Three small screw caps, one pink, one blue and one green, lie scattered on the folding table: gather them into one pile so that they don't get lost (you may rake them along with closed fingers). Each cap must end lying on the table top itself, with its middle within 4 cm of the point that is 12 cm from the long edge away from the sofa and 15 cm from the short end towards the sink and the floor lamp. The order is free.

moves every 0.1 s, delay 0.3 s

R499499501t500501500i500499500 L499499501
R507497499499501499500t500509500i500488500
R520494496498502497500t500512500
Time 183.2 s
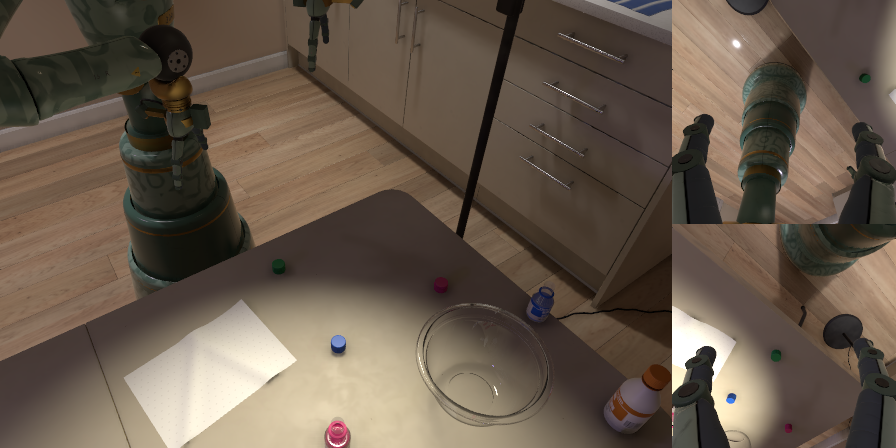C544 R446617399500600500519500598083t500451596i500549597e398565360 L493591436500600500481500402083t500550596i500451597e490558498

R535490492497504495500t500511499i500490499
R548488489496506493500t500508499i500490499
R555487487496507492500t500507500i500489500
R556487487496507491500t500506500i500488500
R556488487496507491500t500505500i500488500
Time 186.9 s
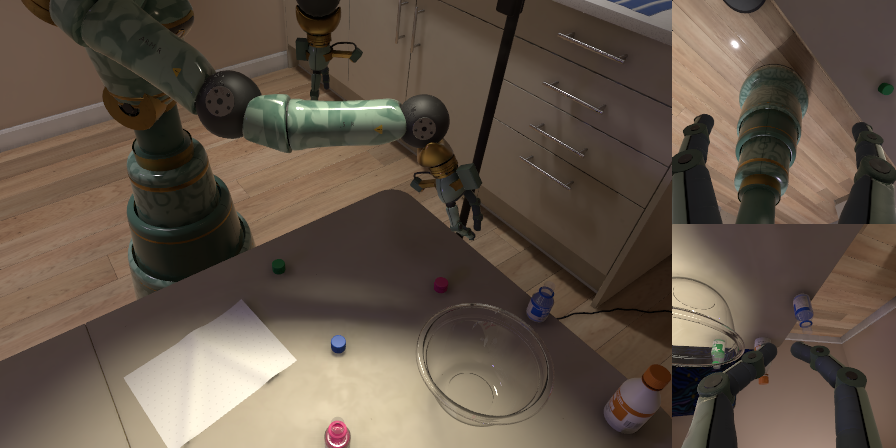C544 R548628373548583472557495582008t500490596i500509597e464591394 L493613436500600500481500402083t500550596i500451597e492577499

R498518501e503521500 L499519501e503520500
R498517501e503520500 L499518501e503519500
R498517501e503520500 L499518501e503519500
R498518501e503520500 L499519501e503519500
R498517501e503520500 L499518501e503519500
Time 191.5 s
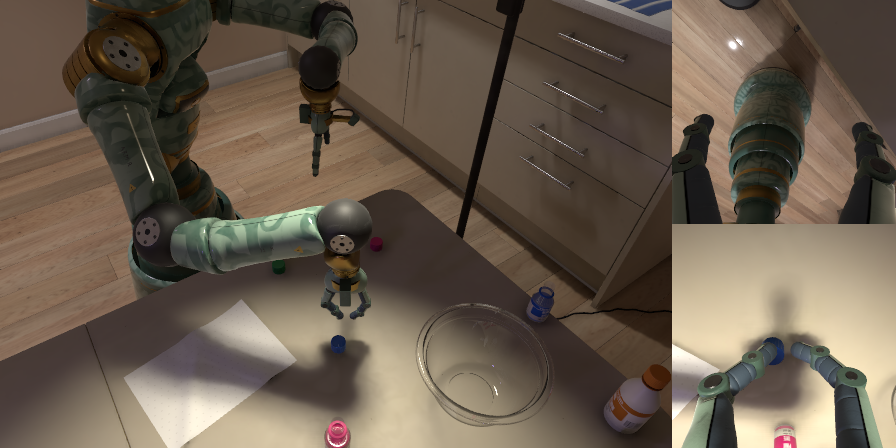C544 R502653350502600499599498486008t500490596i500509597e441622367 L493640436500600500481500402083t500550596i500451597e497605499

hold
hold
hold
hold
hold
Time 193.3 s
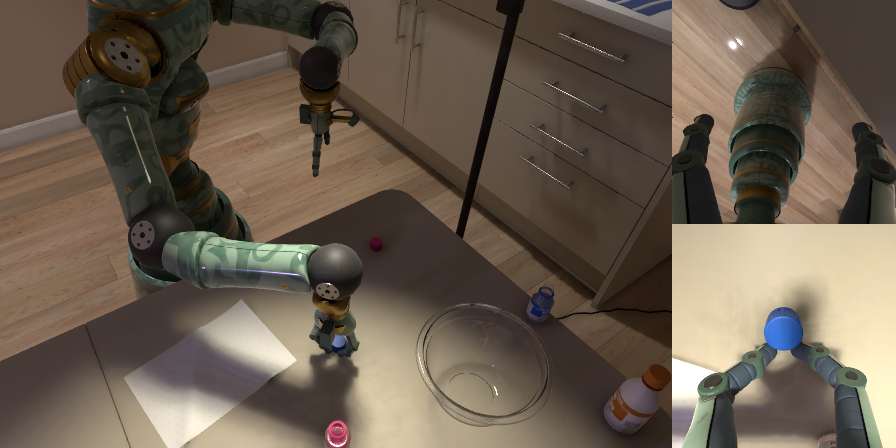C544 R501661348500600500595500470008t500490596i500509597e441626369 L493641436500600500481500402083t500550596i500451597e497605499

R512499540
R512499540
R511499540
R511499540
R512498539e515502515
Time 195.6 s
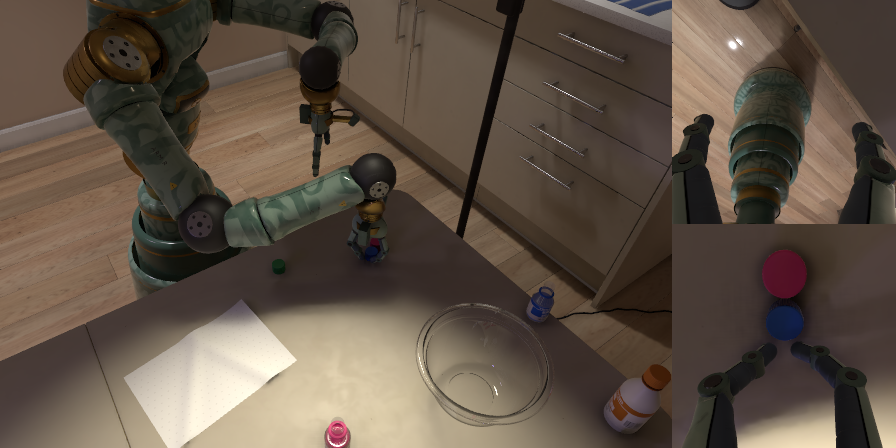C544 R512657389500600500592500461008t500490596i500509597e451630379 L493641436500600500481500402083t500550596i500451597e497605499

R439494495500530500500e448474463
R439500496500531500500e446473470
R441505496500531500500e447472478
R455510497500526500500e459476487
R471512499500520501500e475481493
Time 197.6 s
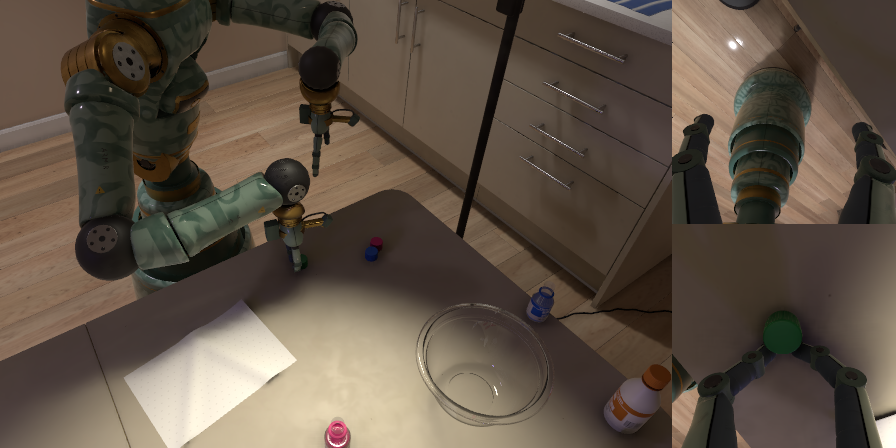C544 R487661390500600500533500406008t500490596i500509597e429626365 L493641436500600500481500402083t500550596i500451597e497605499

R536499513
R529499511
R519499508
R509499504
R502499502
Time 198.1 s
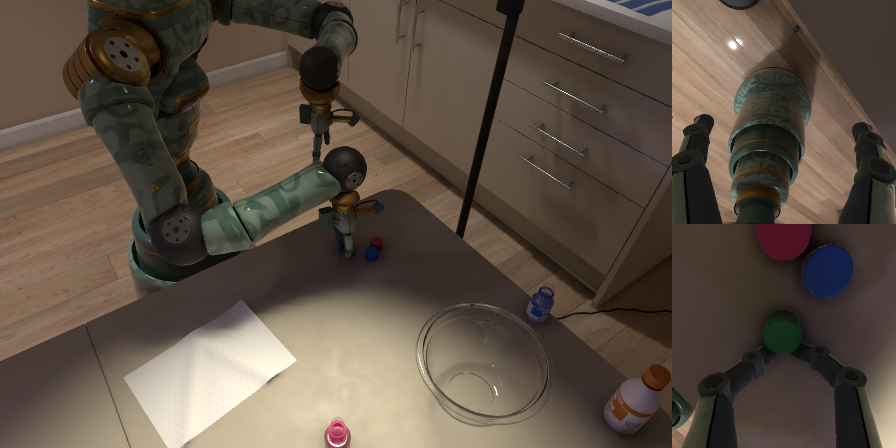C544 R506661397500600500534500406008t500490596i500509597e448629375 L493641436500600500481500402083t500550596i500451597e497605499

hold
R499499501
R498498500t500494500i500506500
R492489496t500482500i500518500e496493492
R485478491t500471500i500529500e492483482
R483468488t500468500i500534500e491473476
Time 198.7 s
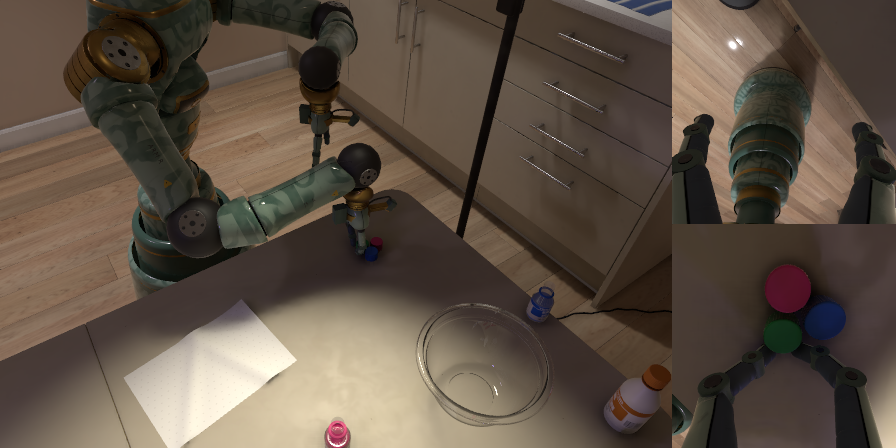C544 R509660398500600500534499406010t500489596i500510597e450629377 L493641436500600500481500402083t500550596i500451597e497605499

R483462485t500479500i500526499e491467475
R482461481e488465476
R482465478t500495499e484468479
R484473479e485475485
R488482484e489485491
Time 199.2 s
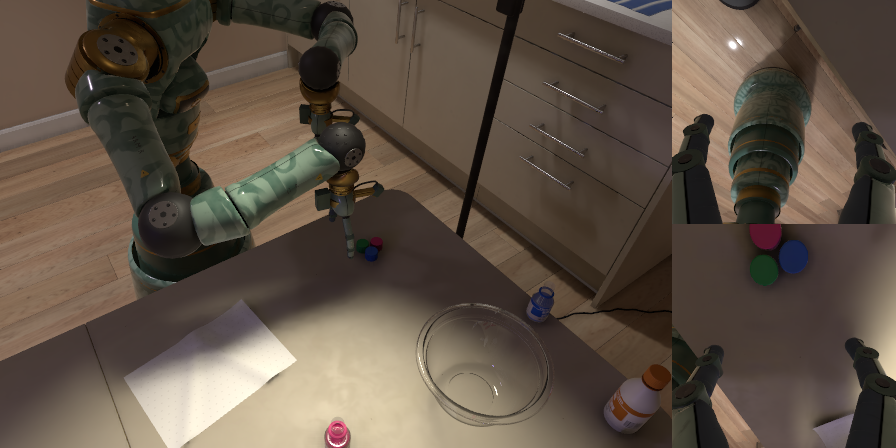C544 R500644390501600499534499406083t500453597i500548597e444614365 L493641436500600500481500402083t500550596i500451597e497605499

R493491492e495494496
hold
hold
R500498501
hold
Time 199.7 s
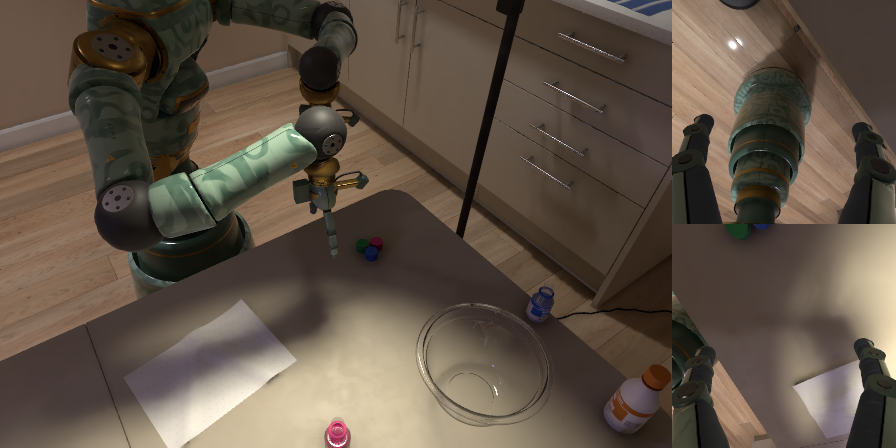C544 R495636383500600500534499406083t500450596i500549597e438607359 L493641436500600500481500402083t500550596i500451597e497605499

R499499501
hold
hold
hold
hold
hold
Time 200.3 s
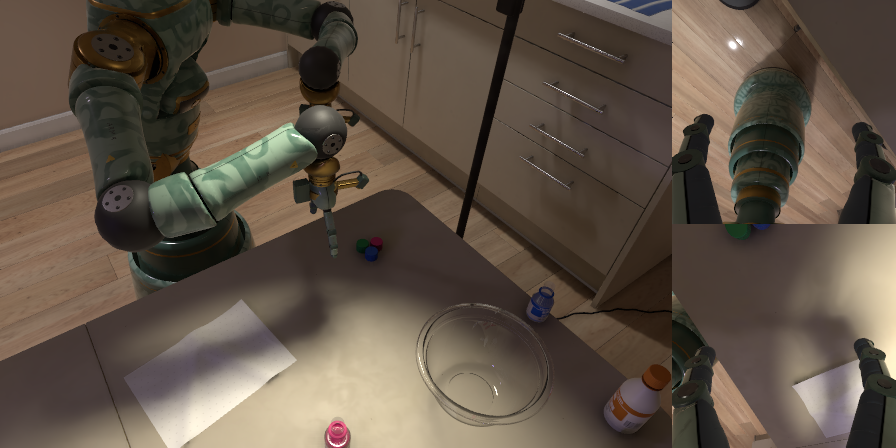C544 R495636383500600500534499406083t500450596i500549597e438607360 L493641436500600500481500402083t500550596i500451597e497605499

hold
hold
hold
hold
hold
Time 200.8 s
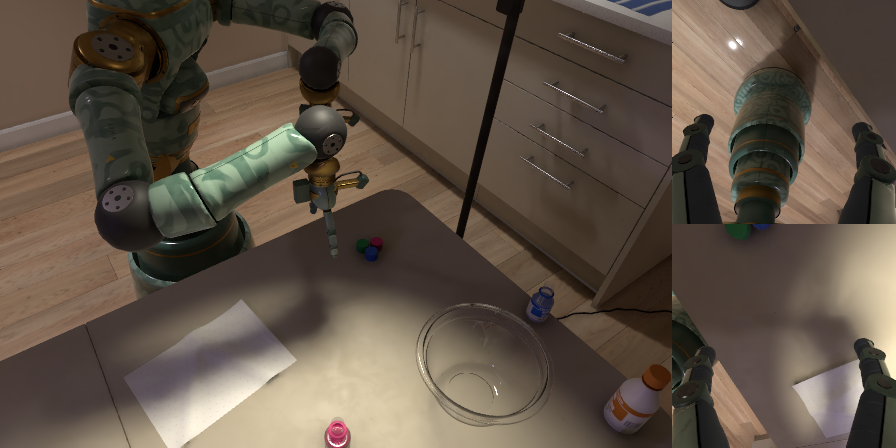C544 R495636383500600500534499406083t500450596i500549597e438607360 L493641436500600500481500402083t500550596i500451597e497605499

done
